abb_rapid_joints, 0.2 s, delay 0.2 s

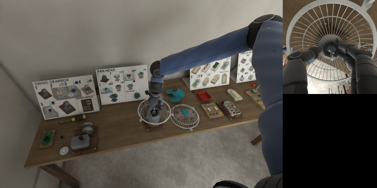R joints 96 40 -124 109 -60 -6 -140, 689 -241 128, 2 0 -100, 44 -90 1, 47, tips 0 -33 176, 15 35 178, -15 37 178. Torso joints 893. Base. Camera 138 -26 891, 69 -16 -71, -23 -97 0
MoveAbsJ [95.9,40.0,-123.8,109.1,-59.6,-6.4,-140.0], vmax, fine, tool0;
g_MoveTo 46.9;
Set_thumb [0.0,-33.3,175.9];
Set_index [15.2,35.4,177.8];
Set_middle [-15.2,36.8,178.0];
Set_torso [892.8];
Set_base [0.0,0.0,0.0];

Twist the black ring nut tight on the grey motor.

MoveAbsJ [92.6,40.8,-118.6,108.4,-64.3,-7.6,-94.5], vmax, fine, tool0;
g_MoveTo 0.3;
Set_thumb [0.0,-9.6,167.4];
Set_index [15.2,13.3,171.7];
Set_middle [-15.2,13.5,172.0];
Set_torso [894.3];
Set_base [0.1,0.0,0.0];
